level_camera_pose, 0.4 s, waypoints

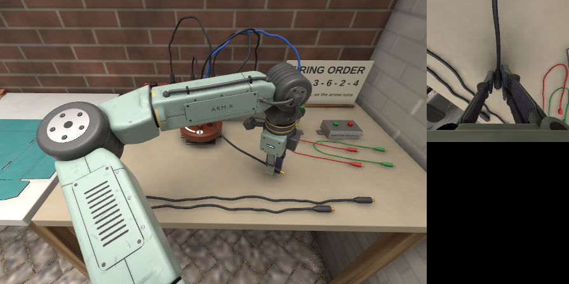R 160 416 392, 10 99 11, 54 -14 83, 14. Base. Camera 1308, 0 65 76, 100 0 0
R540604348510599511554486583014 B500500500

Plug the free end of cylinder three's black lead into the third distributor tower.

R523592360512581557554447565007
